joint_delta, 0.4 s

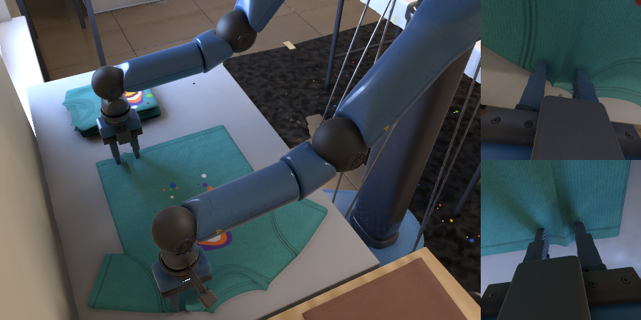R joints -2 35 54 0 -89 -88, 633 -194 15, 0 0 -100, 100 0 0, 38. L joints 3 35 53 0 -88 -93, 634 245 14, 0 0 -100, -100 0 0, 38. Torso joints 654. Base. Camera 725 684 832, -30 -64 -71, -90 43 0

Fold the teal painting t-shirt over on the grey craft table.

R500501492500506500495 L500499494500506500495
